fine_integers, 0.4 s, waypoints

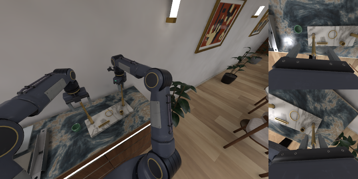R 566 -247 236, 0 0 -100, 58 -82 0, 34. L 534 42 237, 0 0 -100, 1 -100 0, 90. Base. Camera 46 -46 687, 65 -40 -65, -53 -85 0
56557,-24696,23647,-29929,-9520,41,3443,53443,4244,23703,-31395,-191,53,9031,0,0,0

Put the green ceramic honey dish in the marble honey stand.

56509,-24693,29905,-29639,-10372,4,3443,54080,4891,30081,-31375,-1216,36,9031,2,-5,-3
